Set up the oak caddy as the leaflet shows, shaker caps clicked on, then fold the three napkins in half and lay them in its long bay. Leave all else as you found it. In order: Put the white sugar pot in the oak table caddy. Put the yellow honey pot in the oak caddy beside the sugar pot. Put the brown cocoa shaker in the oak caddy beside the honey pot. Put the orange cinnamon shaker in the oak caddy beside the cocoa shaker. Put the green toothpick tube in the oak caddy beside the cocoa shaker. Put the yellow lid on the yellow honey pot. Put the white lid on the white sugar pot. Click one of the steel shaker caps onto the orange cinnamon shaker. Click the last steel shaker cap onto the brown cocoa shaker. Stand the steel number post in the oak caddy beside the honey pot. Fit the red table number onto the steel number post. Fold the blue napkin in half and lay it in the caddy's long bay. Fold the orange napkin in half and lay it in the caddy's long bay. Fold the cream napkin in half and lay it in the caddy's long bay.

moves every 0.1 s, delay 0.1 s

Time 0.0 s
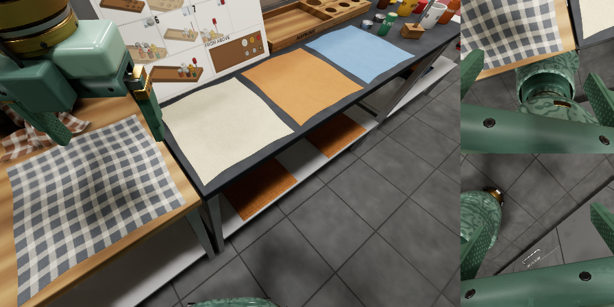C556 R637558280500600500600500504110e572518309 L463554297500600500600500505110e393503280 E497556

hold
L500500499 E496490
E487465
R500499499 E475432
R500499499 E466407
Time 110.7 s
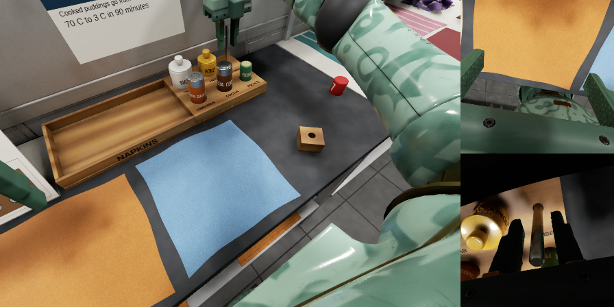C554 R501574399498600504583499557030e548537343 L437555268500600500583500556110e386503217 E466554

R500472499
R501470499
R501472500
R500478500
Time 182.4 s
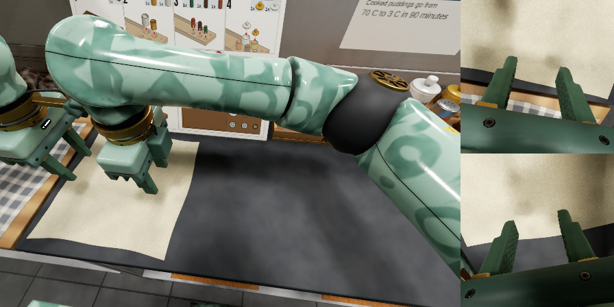C554 R469585302500600500514500599044e540543297 L430585308500600500486500401044e369540270 E508554

hold
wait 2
R501510501 L501511499
R501521503501501500500 L501521499
R501523503 L501522499
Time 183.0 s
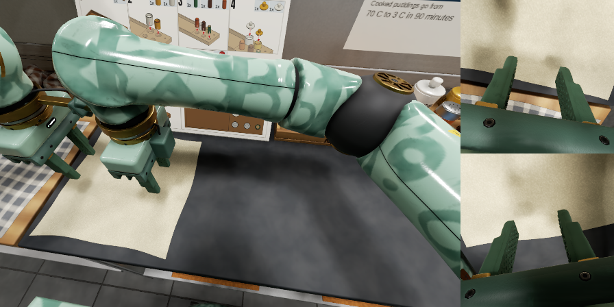C554 R470587303500600500515500599044e541544297 L430587309500600500485500401044e369541271 E508554

R501518501 L501518500
R500512499 L501512500
R500508499 L500508499
R500505500 L500505499
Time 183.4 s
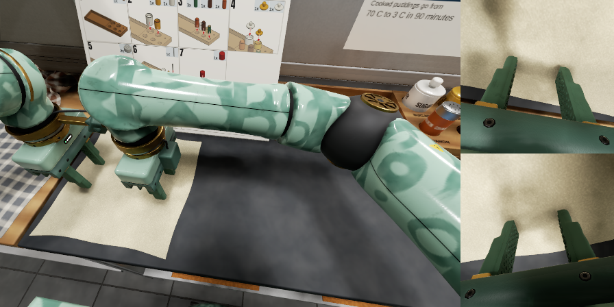C554 R470595303500600501515499599044e541550296 L431595309500600500485500401044e369543271 E508554

R500504500 L500504499
hold
hold
R500502500499500500495 L500502500500501500494
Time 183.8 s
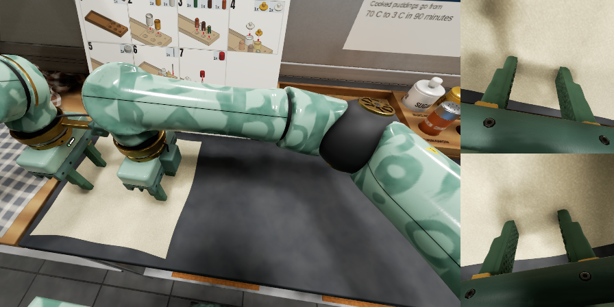C554 R470596304500600501516499599044e541551296 L430597309500600500485500401044e369543271 E508554

hold
R500502499
hold
hold
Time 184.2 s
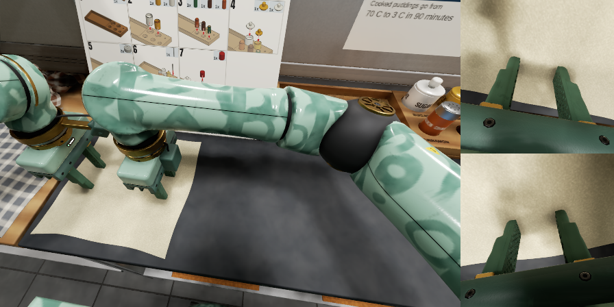C554 R470596304500600501516499599040e541551296 L430597309500600500484500401039e369543271 E508554

R500502499499500500492 L500502500500500500494
hold
R500502498499500500496 L500502500500500500495
hold
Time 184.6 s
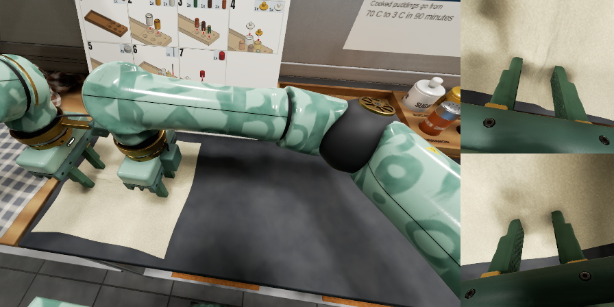C554 R470596304500600502516498599029e541551296 L430597309500600500484500401029e369543271 E508554

R500502498499500500494 L500502500500500500494
hold
R500502498499500500495 L500502500500500500495
hold
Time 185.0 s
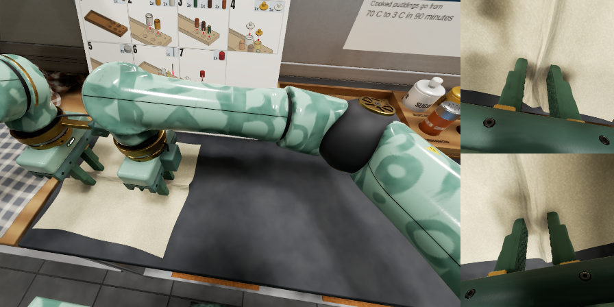C554 R470596304500600502515498599019e541551296 L430597309500600500484500401019e369543271 E508554

R500502499499500500494 L500502500500500500494
hold
hold
R500502499500500500496 L500502500500500500495
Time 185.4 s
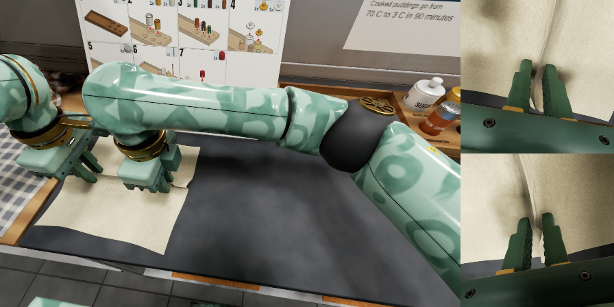C554 R470596304500600501515499599013e541551296 L430597309500600500484500401014e369543271 E508554

hold
hold
R500502499499500500497 L500502500500500500497
hold
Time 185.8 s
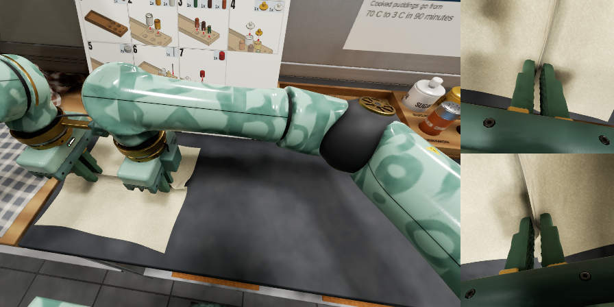C554 R470596304500600501515499599003e541551296 L430597309500600500484500401002e369543271 E508554

R500502500500500500504 L500502499500500500505
R500502500500500500495 L500502499500500500495
hold
hold
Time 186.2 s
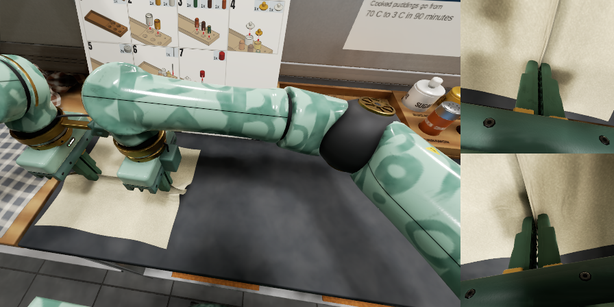C554 R470596304500600501515499599002e541551296 L430597309500600500484500401002e369543271 E508554

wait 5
R500498500 L500497500
R500493500 L500492500
R501485499 L500485500
R501479499e500488502 L500480499
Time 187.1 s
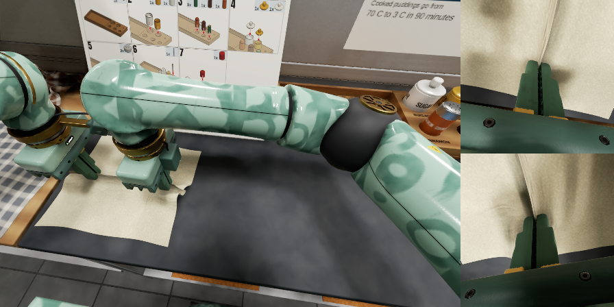C554 R470595303500600501515499599002e541550296 L431595308500600500484500401002e369543271 E508554

R500475499 L500475499
R500472500 L499472499
R500468500 L499469499
R501467499 L500467500
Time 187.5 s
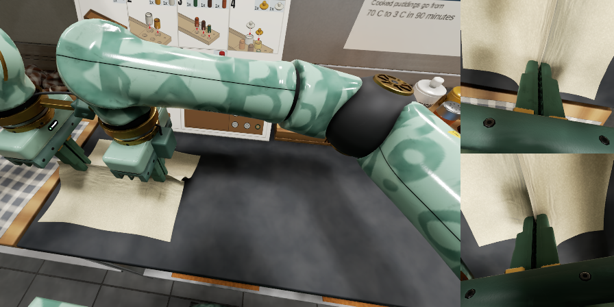C554 R470583303500600501515499599002e541539297 L430583308500600500484500401002e369539272 E508554

R501469499 L500469500
R501470500 L500470500
R500472500e497482498 L500472499
R500474499 L500474499
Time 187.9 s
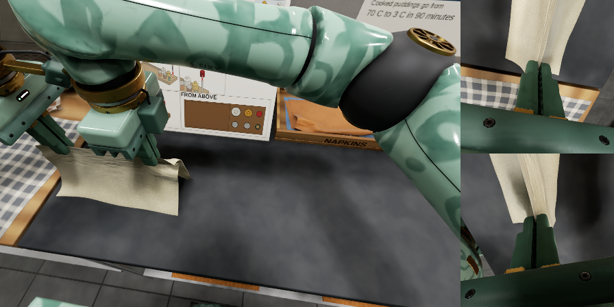C554 R470569303500600501516499599002e540529296 L431570308500600500484500401002e371536275 E508554

R500478499 L500478500
R501481500 L499482500e501490502
R501486500 L499487499e500488499
R501491500 L500490499e500487498
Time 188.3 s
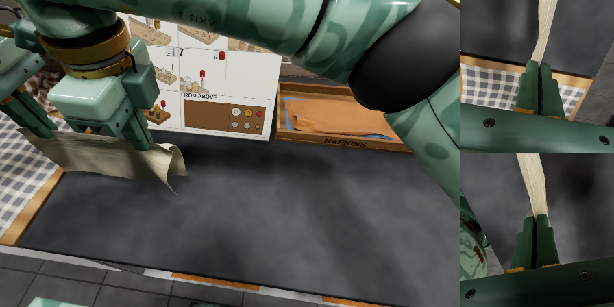C554 R470561303500600501515499599002e540523295 L430561308500600500484500401002e371532276 E508554

R500496499
hold
hold
R501500500
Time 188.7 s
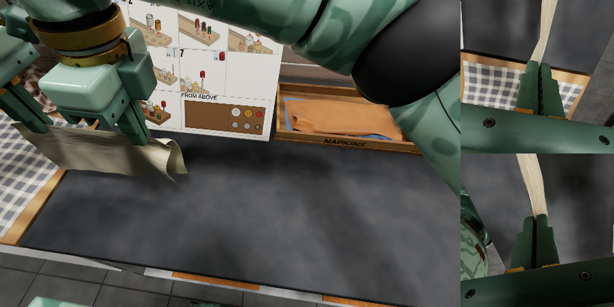C554 R470559303500600501516499599002e540523295 L431560309500600500484500401002e371530276 E508554

hold
hold
hold
hold
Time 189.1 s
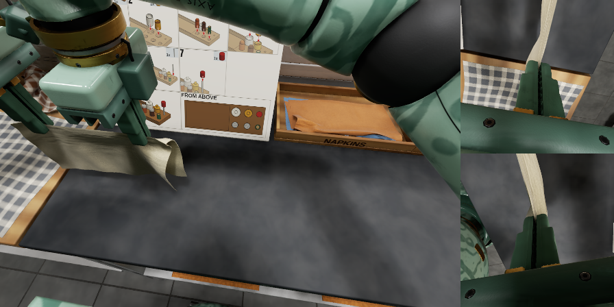C554 R470559303500600501516499599002e540523295 L431560309500600500484500401002e371530276 E508554

hold
hold
hold
hold
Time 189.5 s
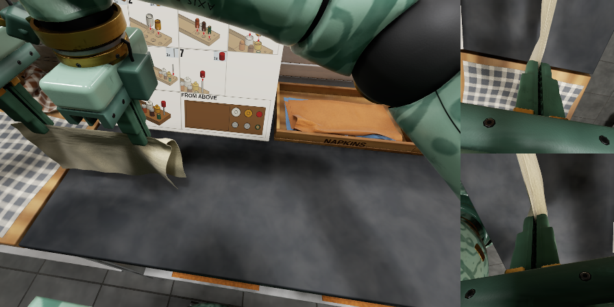C554 R470560303500600501516499599002e540523295 L431560309500600500484500401002e371530276 E508554

hold
hold
hold
hold
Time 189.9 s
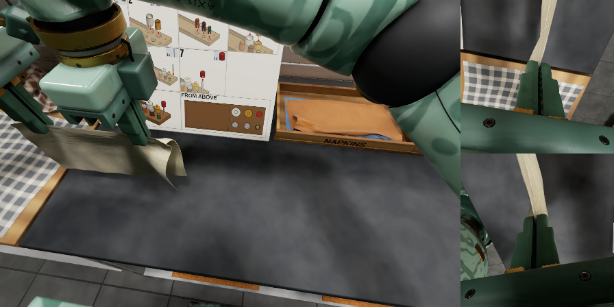C554 R470560303500600501516499599002e540523295 L431560309500600500484500401002e371530276 E508554

hold
hold
R509498498 L508498499
R518496496 L518496499
R529495496 L529495497501500500500
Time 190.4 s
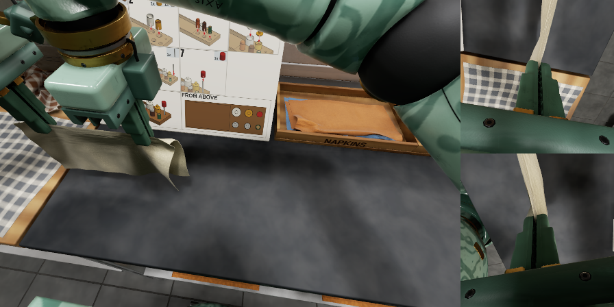C554 R473559303500600501515499599002e541523296 L433560309500600500484500401002e372530277 E508554

R536494495 L536494495
R541493494500500499500e539495504 L541493494501500500500
R544492495501500499500e541496502 L544492494501500500500
R546493495501500499500 L545492494501500500500
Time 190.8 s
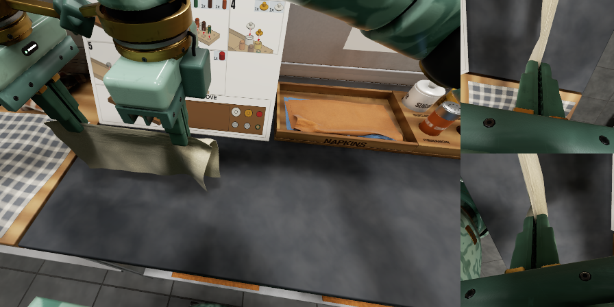C554 R488556300500600502516498599002e556520297 L448557306500600501484501401002e380525288 E508554

R546493494501500499500 L545493494502500499500
R545494495 L545494494502500499500
R545495496501500498500e542497491 L545495496502500500500
R546496497502500498500e542500489 L545496496502500500500
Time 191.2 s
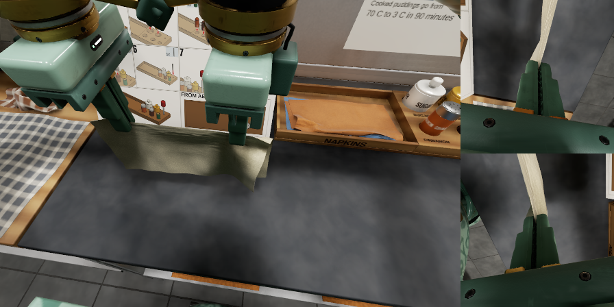C554 R510553298500600504515496599002e579518294 L470554304500600504484504401002e400517304 E508554

R546497497502500499500 L546497496502500499500
R546498496502500499500 L546497496503500499500
R547498497502500499500e545493476 L546497497503500499500
R546497497502500498500e543494474 L545497497503500499500
